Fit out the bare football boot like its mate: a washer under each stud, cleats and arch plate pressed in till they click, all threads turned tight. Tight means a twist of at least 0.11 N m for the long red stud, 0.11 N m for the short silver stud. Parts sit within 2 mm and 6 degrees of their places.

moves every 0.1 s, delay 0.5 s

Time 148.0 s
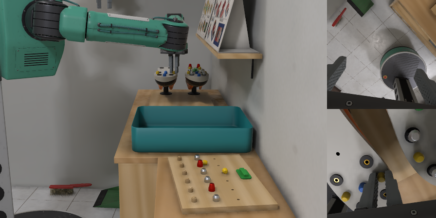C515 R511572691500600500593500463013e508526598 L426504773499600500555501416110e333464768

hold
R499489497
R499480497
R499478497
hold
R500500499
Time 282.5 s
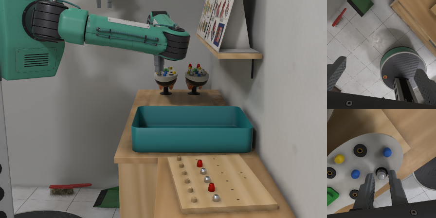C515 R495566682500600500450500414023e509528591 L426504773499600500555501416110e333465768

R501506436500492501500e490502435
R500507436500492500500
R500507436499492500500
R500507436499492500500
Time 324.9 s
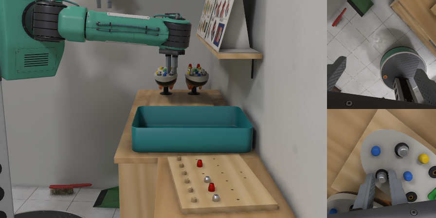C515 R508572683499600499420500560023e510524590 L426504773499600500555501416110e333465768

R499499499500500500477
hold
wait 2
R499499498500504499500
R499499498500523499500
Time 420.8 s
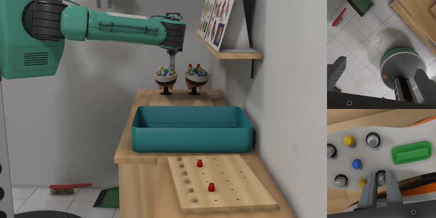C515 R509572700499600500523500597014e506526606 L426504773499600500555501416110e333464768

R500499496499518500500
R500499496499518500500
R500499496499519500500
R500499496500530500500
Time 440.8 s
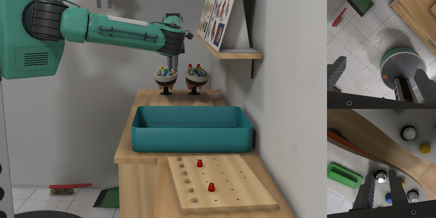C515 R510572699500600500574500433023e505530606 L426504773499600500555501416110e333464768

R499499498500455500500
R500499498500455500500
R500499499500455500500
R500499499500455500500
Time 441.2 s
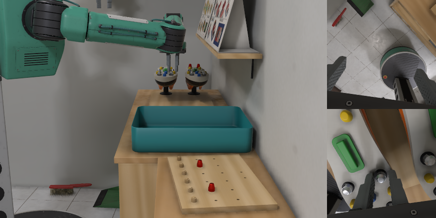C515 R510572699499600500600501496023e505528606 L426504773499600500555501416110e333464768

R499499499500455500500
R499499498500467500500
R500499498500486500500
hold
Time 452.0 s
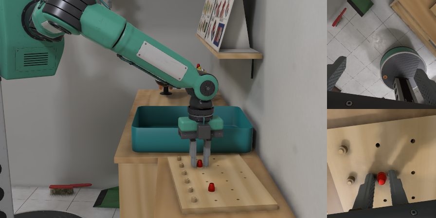C515 R526606505500600501599500515023e448503484 L426504772499600500555501416110e333464768

hold
R499497501
R499495501
R499493500
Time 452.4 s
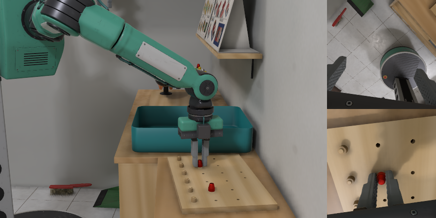C515 R526606505501600501599499516015e447504484 L426504772499600500555501416110e333464768

R499492500
R499491500
R499491500
hold
hold
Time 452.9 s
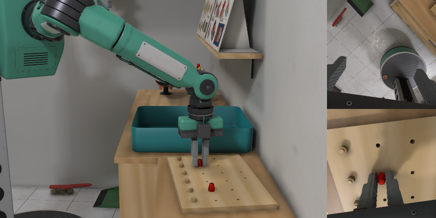C515 R526605506500600501599499516015e447504484 L426504772499600500555501416110e333464768

hold
R499485501
R498470503
R494461514500495500500
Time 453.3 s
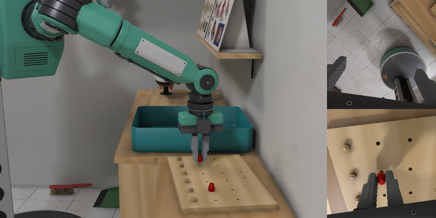C515 R526602505501600501599499516015e446503483 L426504772499600500555501416110e333464768

R490458527500489500500e486496496
R486459540500485500500e490500497
R483463549500483501500
R482468555500482501500
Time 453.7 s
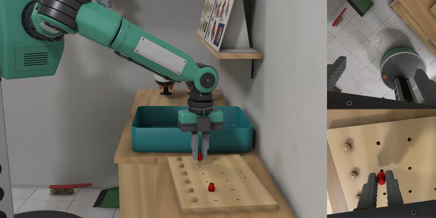C515 R526598506501600501599499516015e443502483 L426504772499600500555501416110e333464768

R482473558501481501500
R483477559501481501500
R485480561500481500500e527514508
R487484563500482500500
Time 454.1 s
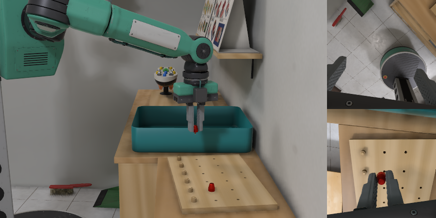C515 R521580519501600501594499533015e438501481 L426504772499600500555501416110e333464768

R489487564501482500500
R491490564501482501500
R492492565500482501500
R493494565500481500500
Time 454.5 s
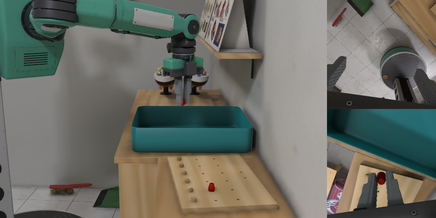C515 R514570541500600501583499556015e442501482 L426504772499600500555501416110e334464768

R494496565501481500500
R494497564501482500500
R494497565500482500500e550517555
R495497565500482500500
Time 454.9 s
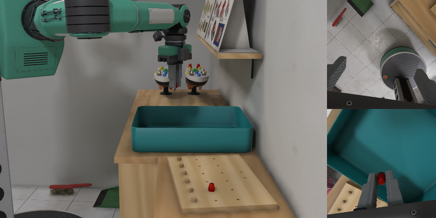C515 R509563573499600501561500579015e466511493 L426504772499600500555501416110e333464768

R495496565501482500500
R494497565501482500500
R495497563500482499500
R495497564501481499500
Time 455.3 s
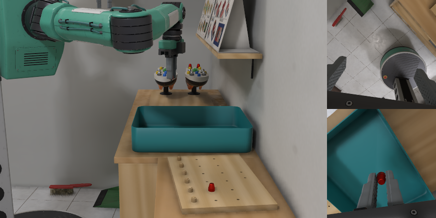C515 R507562598499600501539500592015e483518508 L426504772499600500555501416110e333464768

R495498564501482500500
R495498564501482500500e513494565
R495497564501482499500e509483562
R495496563501482499500
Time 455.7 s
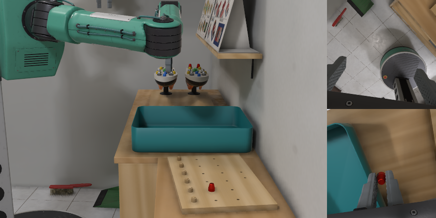C515 R504560631499600500509500600015e504525543 L426504772499600500555501416110e333464768

R496497564501481500500
R497497563501481500500
R496497563501482499500
R496498563501482499500
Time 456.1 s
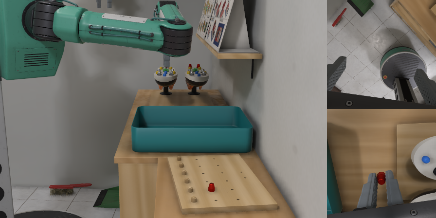C515 R502560660499600500480500598015e510522572 L426504772499600500555501416110e333465768

R496497564501482499500
R497497563501482499500
R497499562501482499500
R498505554501482500500
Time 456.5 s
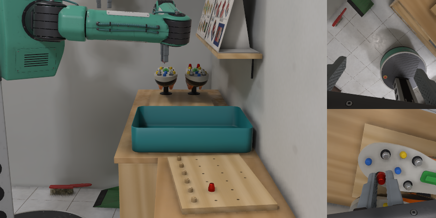C515 R500558689499600500453500588015e508520601 L426504773499600500555501416110e333465768

R498511543501482500500
R500517524501486499500
R502519506501491499500
R503512498
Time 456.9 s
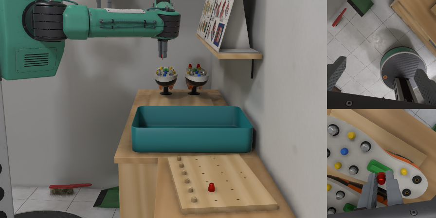C515 R498558718499600499430500572015e496516629 L426504773499600500555501416110e333465768

hold
hold
R499499499
hold
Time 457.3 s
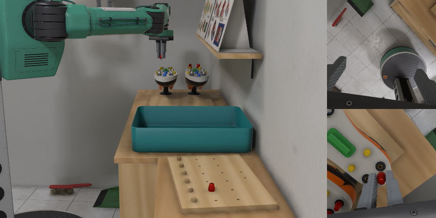C515 R496563734500600499415500553015e487517641 L425504773499600500555500416110e333465768

hold
R500499497
R501500496
hold
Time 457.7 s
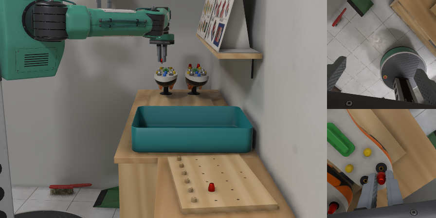C515 R497566734500600500414500552015e488517641 L426504772499600500555501416110e333465768

hold
R499504498
R498510498
R499510498
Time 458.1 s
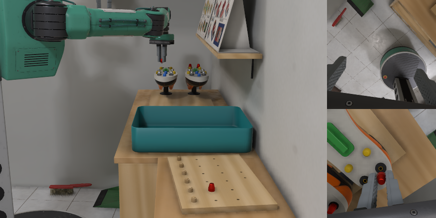C515 R497566734500600500414500552015e488518640 L426504773499600500555501416110e333465768

R500507498
R500505498
R500504498
hold
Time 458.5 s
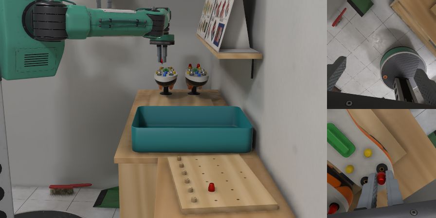C515 R497567734500600500414500552015e488519640 L426504773499600500555501416110e333465768

hold
hold
R500500498500522500500
R500500498500545500500
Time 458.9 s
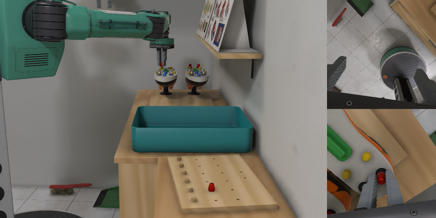C515 R497571734499600500414500552015e488520640 L426504773499600500555501416110e333465768

R500500498500553500500
R500500498500555500500
R500500498500554500500
R500501498501554500500
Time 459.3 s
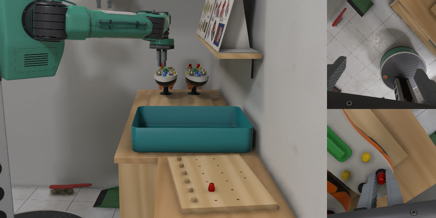C515 R497571734499600500422499563015e488520640 L426504773499600500555501416110e333465768

R500501498501555500500
R500500498500555500500e496508503
R500500498500554500500
R500501498500554500500
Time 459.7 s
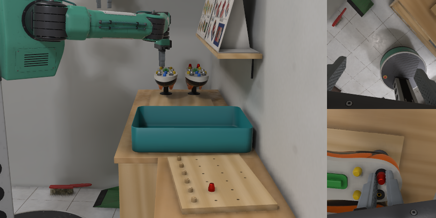C515 R497571733499600500492500600015e488521640 L426504773499600500555501416110e333465768

R500501498500555500500
R500501498501554500500
R500501498501554500500
R500501498500554500500
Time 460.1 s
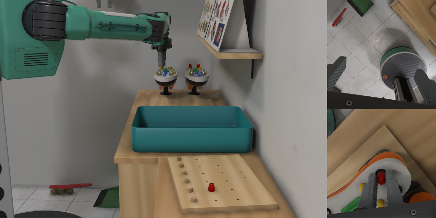C515 R497571733499600500560500580015e488523640 L426504773499600500555501416110e333464768

R500501498500554500500
R500501498500554500500
R500501498500555500500
R500501498500555500500
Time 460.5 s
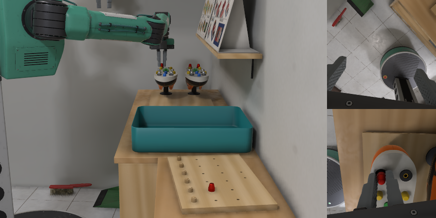C515 R497571733500600501600500499015e488524640 L426504773499600500555501416110e333464768

R500501498500554500500
R500501498500554500500e495508504
R500501498500554500500
R500501498500554500500
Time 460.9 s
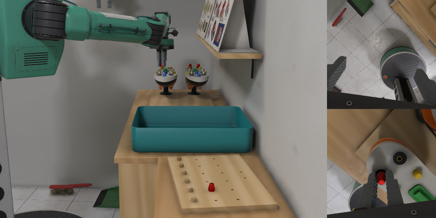C515 R497571733500600501567500426015e487526640 L426504773499600500555501416110e333464768

R500501498500554500500
R500501498500552500500
R500501498500539500500
R500501498500525500500
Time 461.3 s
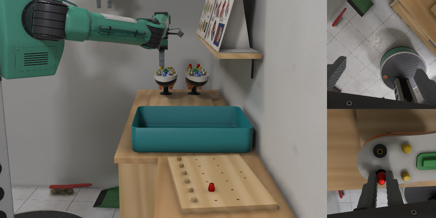C515 R497571733500600500492500400015e486528641 L426504773499600500555501416110e333464768

R500501498500520500500
R500501498501519500500
R500501498501518500500
R500501498500517500500
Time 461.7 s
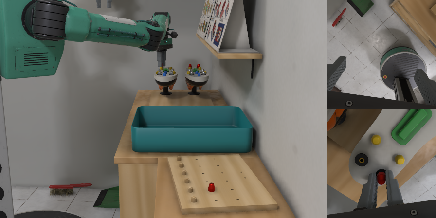C515 R497571734500600500428500431015e485530641 L426504773499600500555501416110e333464768

R500501498500510500500
R500501498500503500500
hold
hold
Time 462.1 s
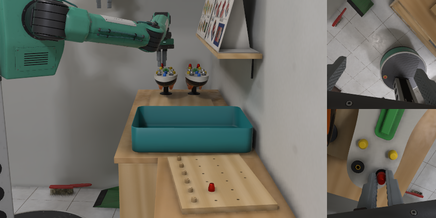C515 R497571734500600500411500455015e485531641 L426504773499600500555501416110e333464768

R500499498
hold
hold
hold
R500499498500500500510
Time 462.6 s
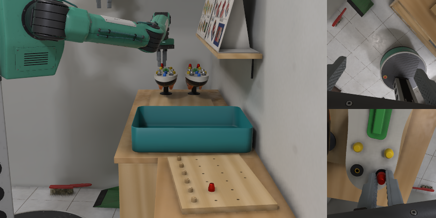C515 R497571734500600500407500463015e485531641 L426504773499600500555501416110e333464768

R500499498500500500508
hold
R499499499
R499499499500492500500
R499499498500472500500
R499500498500457500500
R500500498500451500500
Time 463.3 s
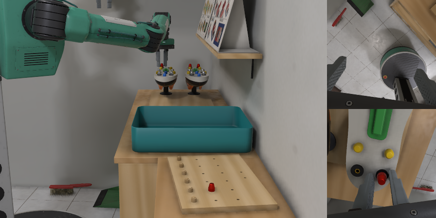C515 R497571733499600500407500463023e485531641 L426504773499600500555501416110e333464768

R500499498500450500500
R500499499500450500500
R499498499501449500500
R499498499501449500500
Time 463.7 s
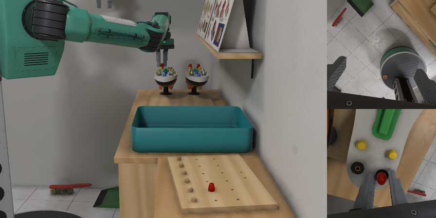C515 R497571733500600500421499438023e486529641 L426504773499600500555501416110e333464768

R500499498500450500500
R500499498500450500500
R499499499500451500500
R499499499500450499500e498499501
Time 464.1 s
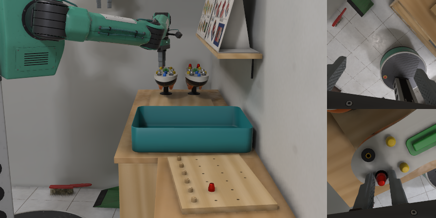C515 R497572733500600500477499403023e486528641 L426504773499600500555501416110e333464768

R499498498500450500500
R500499498500450500500
R500499499501450500500
R499499498500450500500
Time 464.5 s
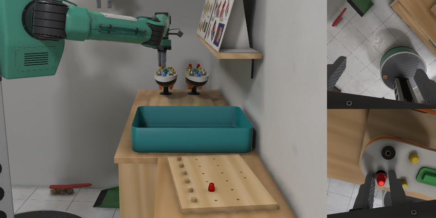C515 R497571733500600500560500420023e487525640 L426504773499600500555501416110e333464768

R500499498500450500500
R500499499500450500500
R500498498500450500500
R499498498500450500500
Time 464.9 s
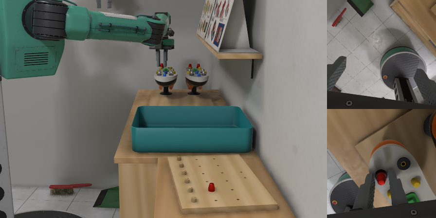C515 R497571734500600501599500484023e488524640 L426504773499600500555501416110e333464768

R499499498500450500500e498500503
R500499498500450500500
R500499498500450500500
R500499498500450500500
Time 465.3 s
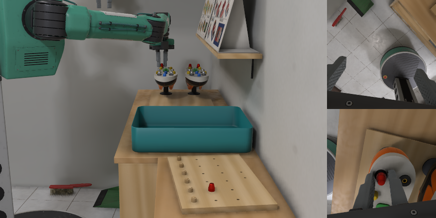C515 R497572734500600501582500557023e488522640 L426504773499600500555501416110e333464768

R499499499500449500500
R499498499500449500500
R499498498500458500500
R500499498500478500500
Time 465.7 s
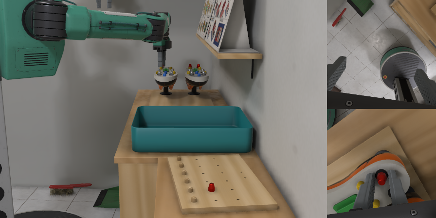C515 R497571733499600501519500598023e488521640 L426504773499600500555501416110e333464768

hold
hold
hold
hold
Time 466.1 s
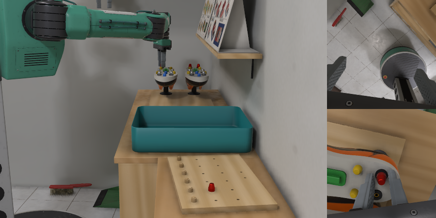C515 R497571733499600500446499584023e488520640 L426504773499600500555501416110e333464768

hold
R499498499
hold
hold
R499499498
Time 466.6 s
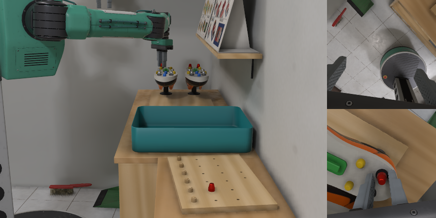C515 R497571733499600500437499578023e488520640 L426504773499600500555501416110e333464768

hold
R500499498500500500477
hold
R499499499
hold
R499499499500508500500
R499499499500527500500
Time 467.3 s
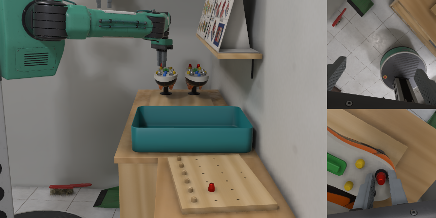C515 R497571733499600500437499578021e488520640 L426504773499600500555501416110e333464768

R499499499500543500500e497505502
R499499499500550500500
R499499499500550500500
R499499499500550500500
